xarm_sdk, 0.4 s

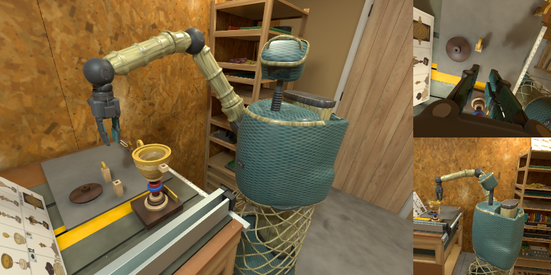R 753 -40 1101, 1 -1 -100, -92 -39 -1, 24. Base. Camera 658 668 1401, -34 -84 -41, -93 36 4
arm.set_servo_cartesian([753.4, -40.2, 1100.9, -179.7, -1.1, -67.2])
arm.set_gripper_position(179)
base.move(0.0, 0.0, 0.0)

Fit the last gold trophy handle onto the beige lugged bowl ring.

arm.set_servo_cartesian([803.5, -91.2, 1037.8, -179.8, -0.1, -67.1])
